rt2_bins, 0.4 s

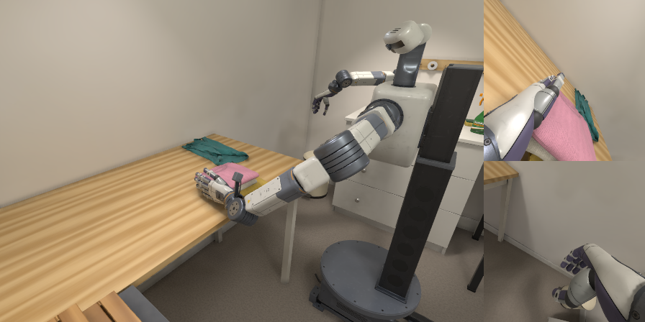R 479 -328 914, 0 0 -100, 100 -9 0, 44, tips 15 17 124, 21 76 126, 4 77 125, -12 77 122, -28 78 109. L 473 512 851, 44 -90 -3, -90 -44 4, 30, tips 55 -104 74, 27 -144 97, 4 -153 102, -18 -146 97, -40 -123 85. Base. Camera -100 1161 1315, 55 -72 -42, -79 -61 1

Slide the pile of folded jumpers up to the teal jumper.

0 128 128 128 128 128 128 138 128 128 128 128 128 128 128 128 128 128 128 128 128 128 128 126 132 130 128 128 119 176 128 128 128 128 128 128 128 128 128 129 129 132 128 128 128 128 128 128
